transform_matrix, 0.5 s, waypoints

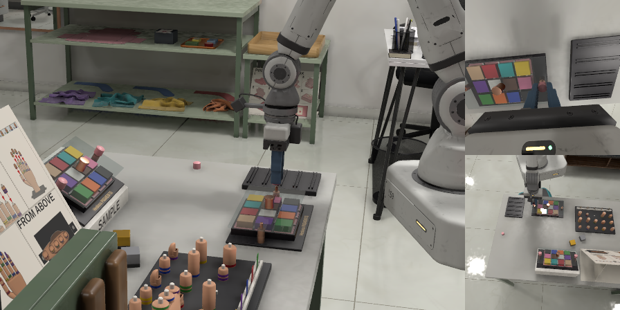R 393 -116 55, 0 0 -100, -36 -93 0, 17. Camera 744 1344 606, -16 -93 -32, -99 16 3
matrix: 0.934 -0.358 -0.001 0.393 -0.358 -0.934 -0.001 -0.116 0.000 0.002 -1.000 0.055; gripper: 0.017

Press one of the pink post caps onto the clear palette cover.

matrix: 0.934 -0.359 -0.001 0.392 -0.359 -0.934 0.001 -0.115 -0.001 0.000 -1.000 0.049; gripper: 0.000
